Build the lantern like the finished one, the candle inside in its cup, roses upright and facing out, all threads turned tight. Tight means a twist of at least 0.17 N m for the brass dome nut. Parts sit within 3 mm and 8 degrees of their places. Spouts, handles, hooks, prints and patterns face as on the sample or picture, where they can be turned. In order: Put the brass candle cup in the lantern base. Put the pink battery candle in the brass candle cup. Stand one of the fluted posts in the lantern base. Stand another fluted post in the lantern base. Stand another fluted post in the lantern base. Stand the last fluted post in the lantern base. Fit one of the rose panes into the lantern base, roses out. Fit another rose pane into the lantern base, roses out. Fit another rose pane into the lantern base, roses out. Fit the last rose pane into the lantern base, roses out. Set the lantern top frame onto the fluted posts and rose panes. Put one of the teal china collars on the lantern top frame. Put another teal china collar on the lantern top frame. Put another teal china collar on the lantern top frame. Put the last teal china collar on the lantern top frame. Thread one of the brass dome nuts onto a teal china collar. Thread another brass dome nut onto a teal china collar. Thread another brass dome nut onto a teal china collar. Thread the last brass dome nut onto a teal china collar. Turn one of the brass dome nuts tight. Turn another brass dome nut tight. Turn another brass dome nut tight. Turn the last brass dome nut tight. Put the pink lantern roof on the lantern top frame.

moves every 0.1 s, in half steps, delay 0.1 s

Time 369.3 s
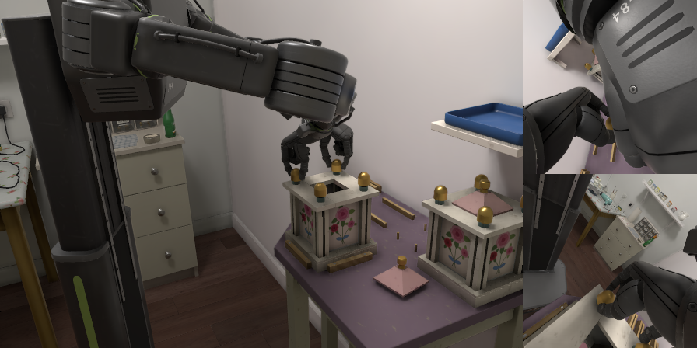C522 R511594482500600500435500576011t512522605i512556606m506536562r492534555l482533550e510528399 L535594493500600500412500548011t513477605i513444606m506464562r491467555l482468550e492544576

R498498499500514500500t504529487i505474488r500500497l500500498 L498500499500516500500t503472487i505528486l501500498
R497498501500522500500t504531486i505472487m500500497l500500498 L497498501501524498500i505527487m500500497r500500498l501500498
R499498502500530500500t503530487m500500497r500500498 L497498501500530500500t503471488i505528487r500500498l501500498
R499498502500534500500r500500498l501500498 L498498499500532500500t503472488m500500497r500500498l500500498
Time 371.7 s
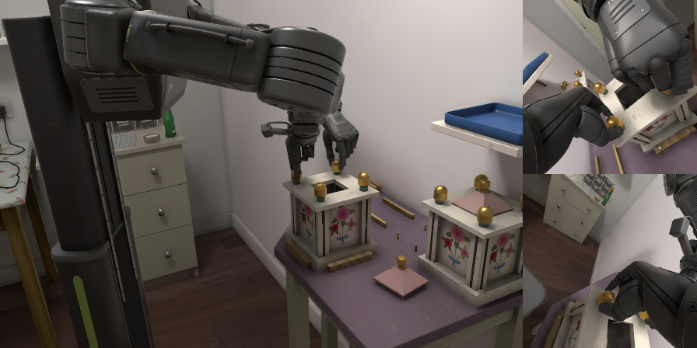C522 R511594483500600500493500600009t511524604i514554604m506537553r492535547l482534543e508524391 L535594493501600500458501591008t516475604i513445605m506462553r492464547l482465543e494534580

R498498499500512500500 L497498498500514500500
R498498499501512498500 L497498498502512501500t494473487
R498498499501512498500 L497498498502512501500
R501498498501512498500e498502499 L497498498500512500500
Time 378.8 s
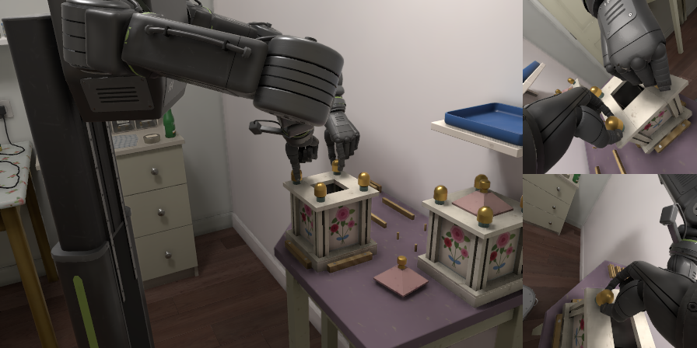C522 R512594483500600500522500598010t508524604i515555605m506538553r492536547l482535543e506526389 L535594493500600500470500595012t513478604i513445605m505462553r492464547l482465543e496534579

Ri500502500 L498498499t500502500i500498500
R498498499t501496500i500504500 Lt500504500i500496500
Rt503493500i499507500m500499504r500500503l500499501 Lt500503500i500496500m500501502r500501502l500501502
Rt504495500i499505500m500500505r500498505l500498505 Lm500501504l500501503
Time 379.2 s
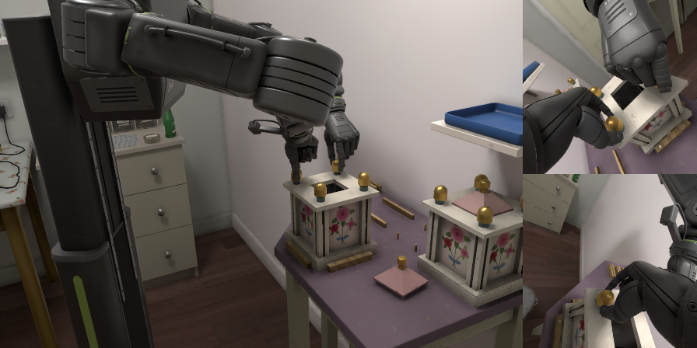C522 R511594483500600499523501597014t508521604i514558605m506538553r492536547l482535543e506526389 L535594493500600500470500595016t513481604i513442605m505462554r492464547l482465543e496534579

R498494499i499501500m500500505r500499503l500499503 L498492499m500500505r500502506l500502504
R497480498i499499500m499500505r500499504l501498503 L497480498m500500505l500500503
R498462492500496500500r500499504l501499502 L500464493500494500500m500500504r500500503l500500502
R505442477500484500500m500499503l501499502 L503448481500484500500m500501503r500500502
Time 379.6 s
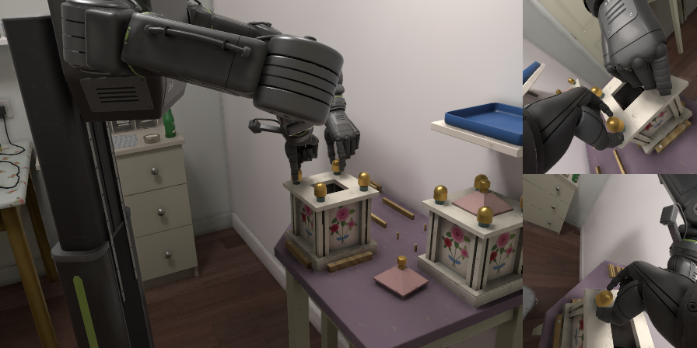C522 R512594483500600499523501597021t512516604i513562605m506538558r492535551l482533546e506526389 L535594493500600500470500595019t513483604i513439605m505463558r492466552l482467547e496533579

R512434460500470500500t500501500 L509440468500472500500r500500502l500500501
R520436448500460500500l500500501 L514442457500462500500m500500501
R524448442500454500500t500500501m500500501l500501502 L517450452500456500500t500499500i500502500l501501502
R525464440500452500500t501505499i501494499l500501501 L520460448500454500500t500494499i500507499m500500499r500500499l501501501
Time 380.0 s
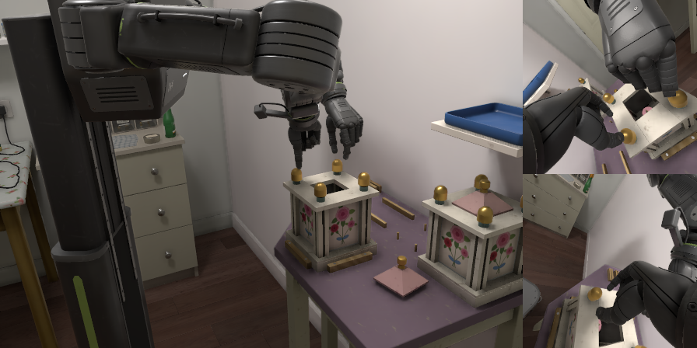C522 R513584478500600499509501600020t512517604i512561605m506537562r492534555l482532548e506514385 L537585489500600500458500591019t513483604i513439605m505464562r492466555l481466549e498531577

R525482440502450501500t500501500i500499500l500500501 L520472448500452500500t500499500i500502500m500500501r500501500l501501501
R523506439502450501500t501505499i501496499 L520486448501452498500i500499500m500500501
R521530439502452501500t500499501i500502501 L520502448499452497500r500500501
R520554444502454501500t500503500i500497500 L520520448499452497500
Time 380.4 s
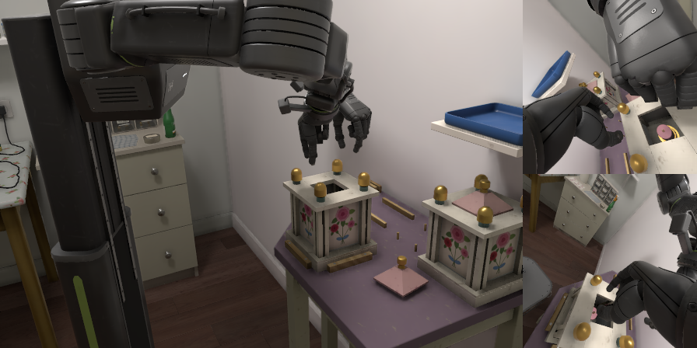C522 R518580468500600499482501598016t513520604i513559605m505537562r492534555l482533550e502512379 L540580480499600501435499576015t513480604i513442605m505464562r492467555l482467550e504533570

R517564452502462501500t500498501i499502501 L518536450498452499500e525538433
R510562471501474498500t500499500 L516552453498456499500e518542433
R503548485 L512560463498464499500
R499528494 L506558476501478498500
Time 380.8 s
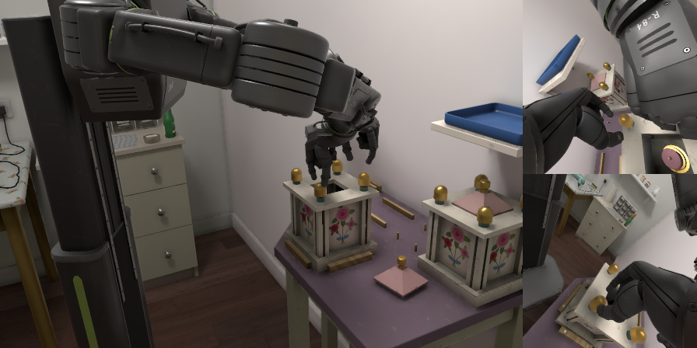C522 R521590459500600500460499592016t513520605i513559606m505537562r492534555l482532550e501521377 L544585472500600500417500556017t513481604i513440605m505463563r492466556l482467550e508539559

L500544488
L499526497501496498500
hold
hold
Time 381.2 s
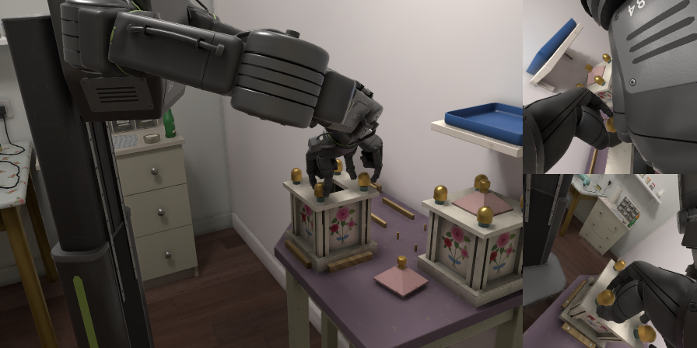C522 R521593458500600500458500591017t513519604i513560606m505537562r492534555l482532550e500523378 L545593468500600500412500547017t513481604i513440605m505463563r492466556l482467550e508544554

hold
hold
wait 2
R498498503
hold
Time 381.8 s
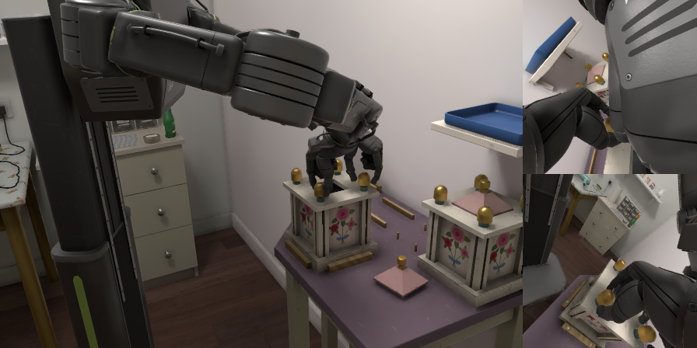C522 R521593459500600500458500591017t513519604i513560606m505537562r492534555l482532550e500523378 L545593469500600500412500547017t513481604i513440605m505463563r492466556l482467550e508545554

hold
hold
hold
Re496520499
Re488542497
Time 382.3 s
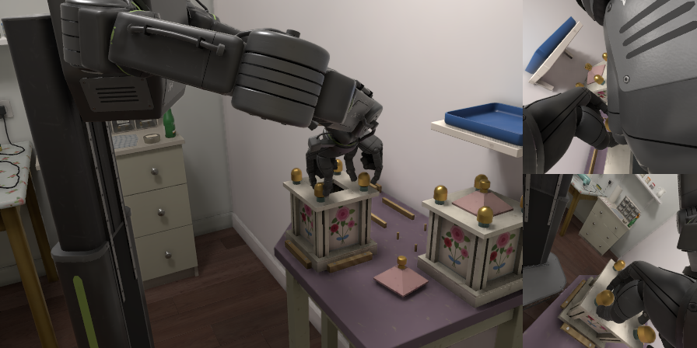C522 R522593459501600500458500591017t513519604i513560606m505537562r492534555l482532550e501523378 L545593469500600500412500547017t513481604i513440605m505463563r492466556l482467550e508545554

Re480560494
R497500501e475574498
R497500501500500500500e471578500
Re471578505
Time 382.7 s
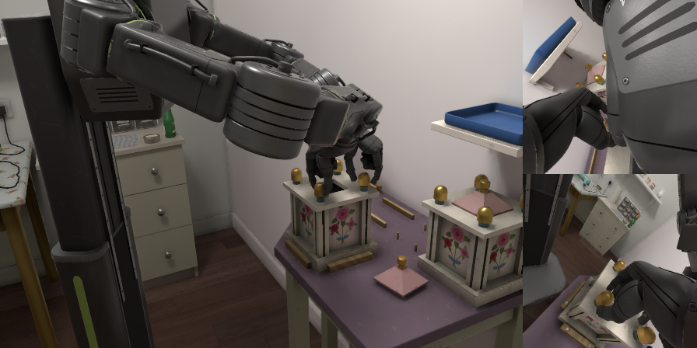C522 R521593459500600500458500591017t513519604i513560606m505537562r492534555l482532550e498531377 L545593469500600500412500547017t513481604i513440605m505463563r492466556l482467550e508545554

hold
hold
R498498499
hold
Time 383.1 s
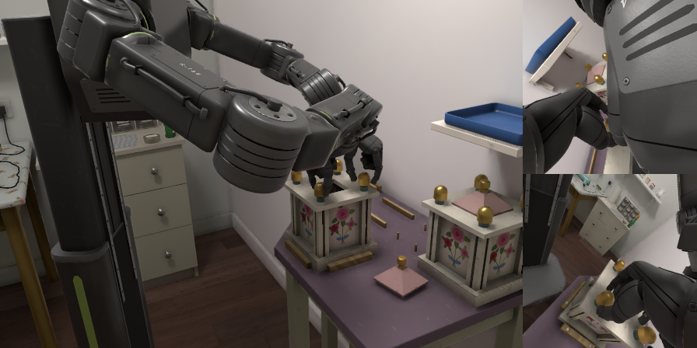C522 R521593459500600500458500591017t513519604i513560606m505537562r492534555l482532550e494541377 L545593469500600500412500547017t513481604i513440605m505463563r492466556l482467550e508545554

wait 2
R497500501500502500500t500504500i500495500 L497500501500504500500t500496500i500504500
R499500502500512500500t500505500i500494500 L499500502500514500500t500495500i500505500
R500500500500548500500 L499500502499548502500i500505500
R498500499500586500500t500504499i501495498 L496500502499586502500t500499500i500501500e509450530
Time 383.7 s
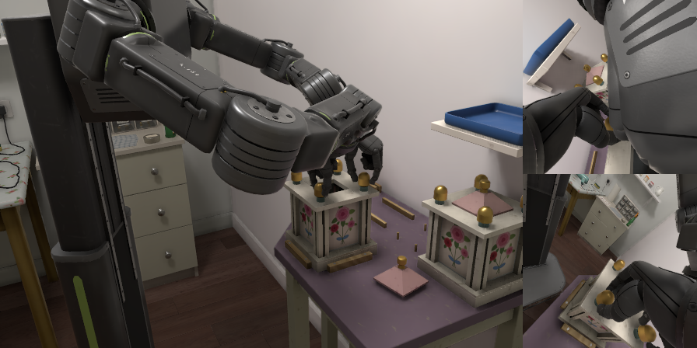C522 R522593459500600500462500592012t513522605i512556606m505537562r492534555l482532550e494541377 L546593469500600501414500551012t513478604i513443605m505463563r492466556l482467550e508545554

R497500501500616500500t501511497i502488496m500500498r500500498l500501498e450510453 L496500502499616502500t500493498i501508497m500500499r500500499l500500499
R494498501500628500500t502516495i503482494m500500497l501500498 L499498502500628500500t501485496i502516495m500500497r500500497l500500498e522438507
R494498501503634499500t503517495i503480493r500500497l501500498 L503496502497632501500t501481494i503521493
R496496502504636498500t502514495i502483494m500500498l501500499 L504492501496634499500t501485495i503517494
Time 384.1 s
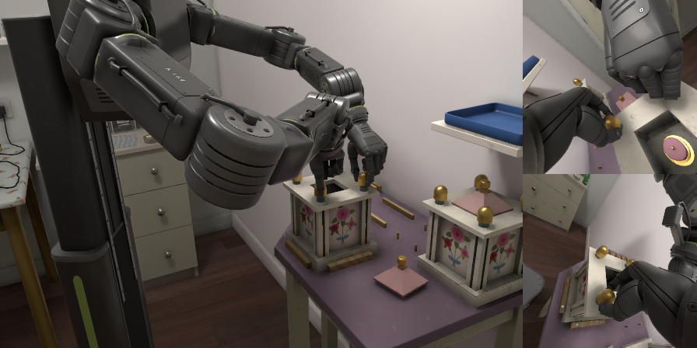C522 R522594459499600498524502597009t512525604i513555605m506537560r492534553l482533548e487542370 L545594469499600503462497592009t514475604i513444605m505463561r492466554l482467549e510536558

R497496501504638498500t502506499i501493498m500500501r500501500l500501500 L503492499493638500500t499494498i501507498m500500501r500500501
R499496502502636497500t501499500i500501500r500500501l499500501e485574548 L499492497494636501500t498501500i499499500m500500502l500500501
R500496500502572497500t501498500e505524522 L498494496494570501500t498502500i499499500
R499496502502484497500t501497500i500501500 L497494498494482501500t498503500i500499500r500500501
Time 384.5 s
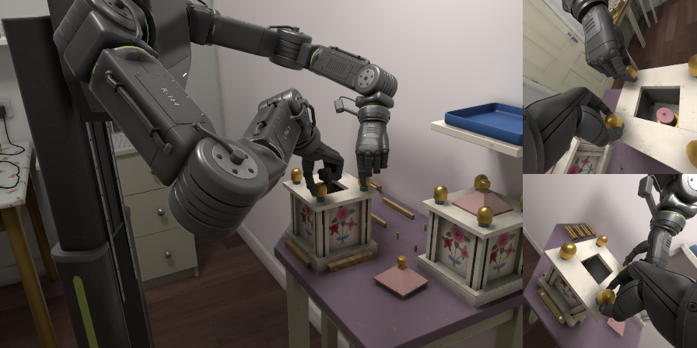C522 R521594459499600500584501554011t511524604i513557605m506537561r492534553l482533548e481552373 L546594469501600502536498593010t515476604i513443605m506463561r492466554l482467549e513535550

R497498501498412499500t501498500i500502500 L497496501498410499500
R496498499500378500500 L494498501500378500500
R498496499502366501500i500501500e533430486 L493498500498368499500t500501500e479498551
R503494499503366499500t501499501m500500502r500500502l501500502 L492498497496366499500t499502501i500499500r500500501l500500501
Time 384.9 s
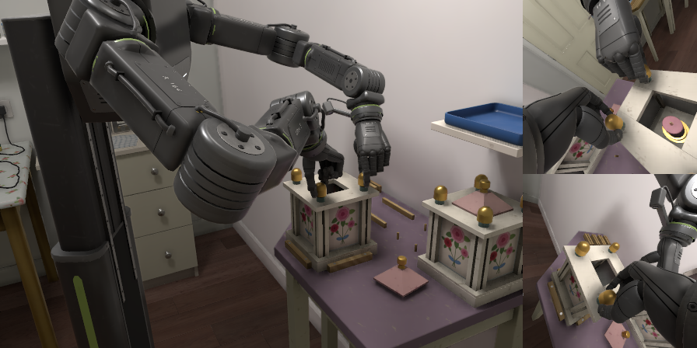C522 R521594459499600498553502585014t512521604i513559605m506537561r492534553l481533548e484546370 L546594469500600503491497600013t513478604i513441605m506463562r492466555l482467549e512534554

R504494501504364501500 L495496497496364499500t499500501
R503494502504360501500t501506499i500493498m500500501r500500501l501500501 L501494498495360497500t500495500i501506499r499500500
R499494504504414501500t501514496i501486496m500500497r500500498l500500498 L503494499495412497500t501487497i502514497m500500498r500500498l500499498
R499494504504502501500t502520494i503480494l501500498 L503494499495500497500t502481494i503520494m500500497l501500498
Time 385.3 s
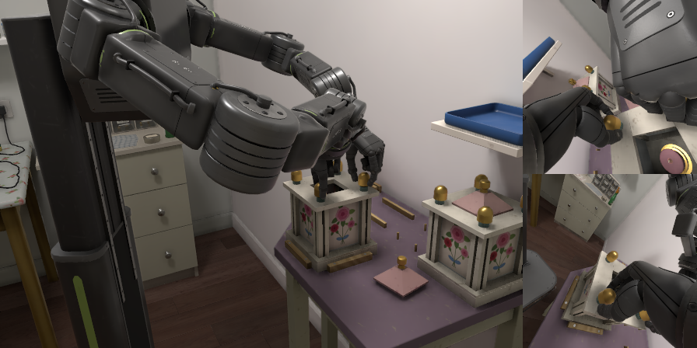C522 R522594458500600498479502598011t513523604i513558605m506537562r492534555l482533550e491539373 L545594469498600501425498566011t513477604i513442605m506463562r492466555l482467550e509540557

R496496502503578499500t502518494i503481494r500500497l501500498 L499498502499578497500t502482493i502519493r500500497l501500498
R494496501501618498500t502519494m500500497l501500498 L499496502501618498500t501480493m500500497l501500498
R494496501503630499500i502482494r500500498 L501496503500630500500i502518493r500500498
R496496502503634499500m500500497r500500498l500500498 L503494502497632501500t501483494i503519493m500500497r500500498l500500498
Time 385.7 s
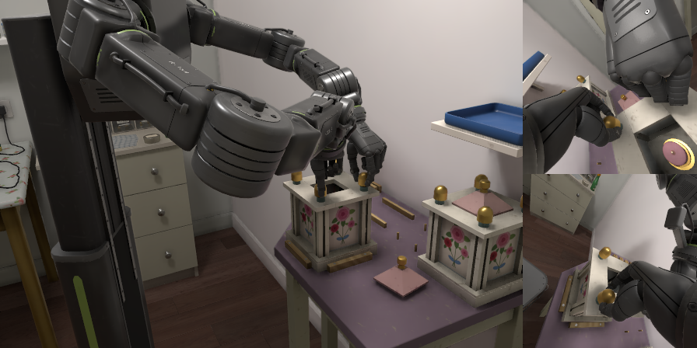C522 R521594459500600498517502599009t511525604i513556605m506537558r492534552l483533547e489539371 L545594469499600502455498589007t514474604i513445605m506463558r492466552l483467547e509537558

R498496503504638498500t503510497i501489497m500500499r500500499l500500499 L504494501496636499500t500491497i501511497m500500499r500500499l500500499
R499496502502642497500t501500500i500499500m500500501r500500501l500500501 L504494498494640501500t500499500i499501500m500500501r500500501l500500501
R501494503503604495500t501498500i500501500m500500502e497550534 L499494497493602503500t499501500i499499500m500500502
R502494501502520497500t501498500 L499494497494518501500t498501500i500499500
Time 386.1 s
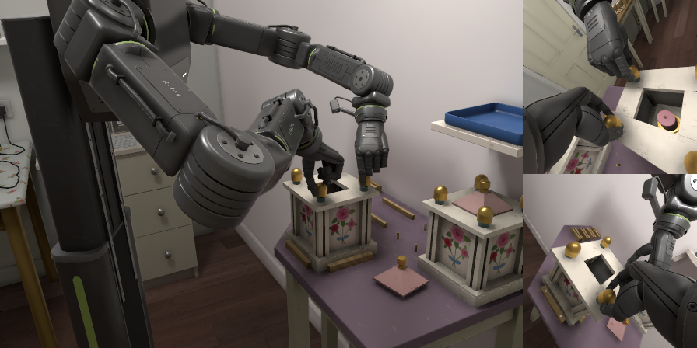C522 R521594459498600499580502560010t510525604i513557605m506537557r492533551l483533547e483548371 L545594469501600503529497596009t516475604i514443605m506463557r492467552l482467547e513535551

R500498500501438498500t501498500i500501500 L499496497497438501500t498501500i500498500e491486539
R497498501500388500500i500501500 L498498499498388499500i500499500
R496498499502370501500i500500499 L496496499498372499500t498500499e479492558
R500494500503366499500i500499500 L491496499496368499500
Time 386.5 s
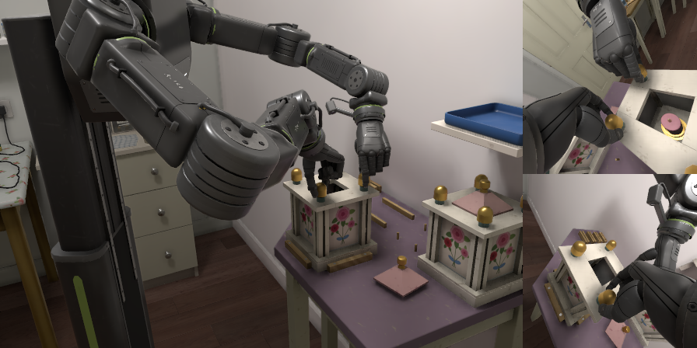C522 R521594459499600498559502581013t511522604i513559605m506537558r492534552l482533547e485545370 L546594469500600503499497600012t514477604i513441605m506463558r492467552l482467547e513534553

R506494499506366499500t502502501i499497501m500500504r500500503l500500503 L494496498496364499500t498498500i499503500m500500504r500500503l500500503
R504494501504362501500i499498501 L499496497495360497500t499498501i499504500
R502494504504386501500t501500501i499499500 L504494498495384497500t500501501i500502500
R499494504504466501500t501504499i501494498 L504494501495464497500t501494498i501509497m500500499r500499499l500500499
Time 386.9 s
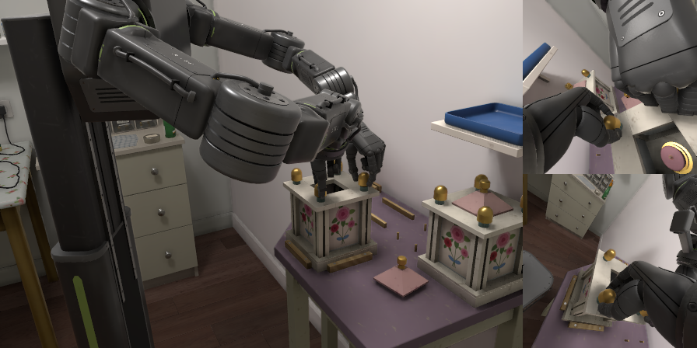C522 R522594458500600498486502599011t512524605i512558606m506537562r492533555l482533550e492535372 L545594469499600502430498572011t513476604i513442606m506463562r492467555l482467550e509538558

R498496503503550499500t501509497i502489497m500500497r500500498l500500498 L500498500498548499500t501486495i502517494m500500497r500500497l500500498
R496498499500606500500t500511496 L496500502500606500500i502514496l501500498
R494496501503628499500t501516495i502486496r500500497l501500498 L498498503500628500500i502513496m500500497r500500498l501500498
R494496501503634499500t502518494i502482494m500500497l501500498 L502496504498632499500t501486495i503515495m500500497r500500498l501500498
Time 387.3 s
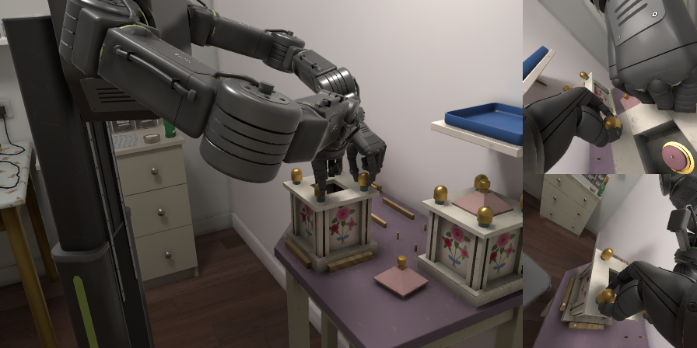C522 R522594458500600498509502600009t512525604i513556605m506537559r492533553l482533548e491535371 L545594469499600502449498586007t513474603i513445605m506463559r492467553l482467548e509538558

R498496503504636498500t503513496i502486496m500500498 L506494502496634499500t500490497i501512496m500500498
R499494504502640497500t502504499i501495499m500500501r500500501l499500500 L506494499496638499500t499497499i500504499m500500501r500500501l500500501
R501494503503628495500t501498500i500501500e491574542 L504494498494628501500t498501500i499500500m500500502
R502494501503556495500t502498500i500501500l500500501 L502494497494554501500t497502500i500499500
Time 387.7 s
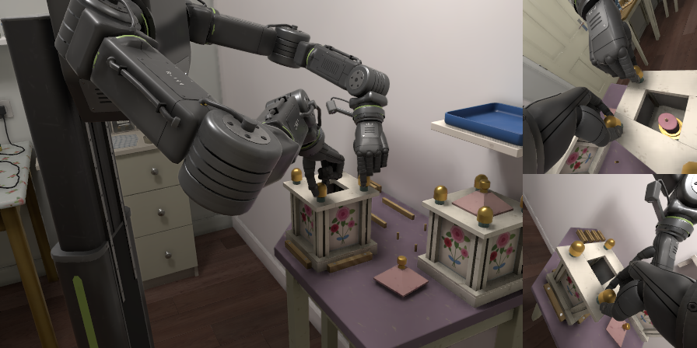C522 R521594459498600498576502565009t510525604i514557605m506537558r492533552l482533547e486543370 L545594469500600503522497597008t516474603i513444605m506463558r492467552l483467547e513535553

R502496501502468497500t502497500i500502500 L501494498494466501500t497502500i500499500e495492523
R498498499500402500500t501498500i500502500 L500496500498402499500
R496498499500374500500i500501500 L496496499498374499500e481484562
R498496499503366499500t500498500m500500501r500500501l500500501 L493498500497368501500e477504550
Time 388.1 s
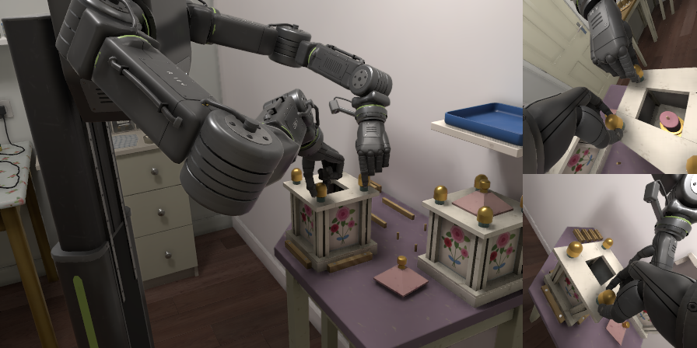C522 R521594459499600498565502576014t512522604i514559605m506537559r492533553l482533548e486544370 L546594469501600503507497600012t514477604i513442605m506463559r492466553l482467548e513534552

R503496499503366499500t501500501i499499500m499500503r499500502l500500502 L492496497496366499500t499501501i500498500m499500504r500500503l500500502
R506494502504364501500t501503501i499495500 L498496496494362498500i500501500
R505494503504366501500m500500502 L502494497495364497500t500493499i501509499m500500501r500500501l500500501
R501492506506430502500t500501499i500498499 L504494498496428495500t501485496i502517496m500500497r500500498l500500498
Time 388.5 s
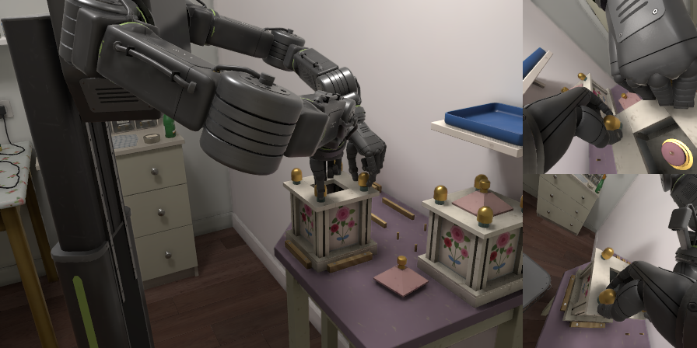C522 R521594458500600497493503600012t512523605i513558606m505536562r491533555l482533550e492533371 L545594469498600502436498577013t513478604i513441605m505464562r492466555l482467550e510537558

R498494503504520501500t501506498i501492498m500500499r500500499l500500499 L502496501498516496500t502482494i503520494
R496496499501590498500t501513496i502488496m500500497r500500497l501500498 L499498502501588498500i502517494m500500497r500500497
R493498500501622498500t502520494i503483495 L498496503500622500500t502480493i502518493m500500497l501500498
R493496503503632499500t502518494i503482494m500500497l501500498 L501496503498632499500r500500498
